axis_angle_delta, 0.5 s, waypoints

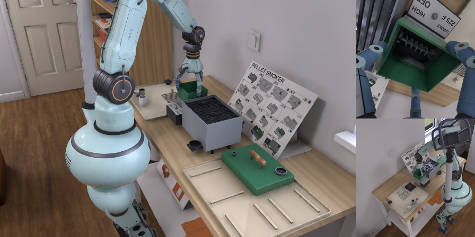R 378 110 176, 1 1 -100, 0 100 1, 109, tips 0 -60 148, 55 32 147, -55 32 147. Base. Camera -236 -1088 786, 36 79 -50, 91 -41 -1

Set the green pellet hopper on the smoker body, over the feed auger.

position: 0.0 0.0 -0.1; rotation: 0.71 -0.70 0.14 0.1; gripper: 12.6; thumb: 0.0 -1.3 -0.1; index: 1.0 0.5 -0.1; middle: -1.0 0.5 0.0
base: 0.0 0.0 0.0
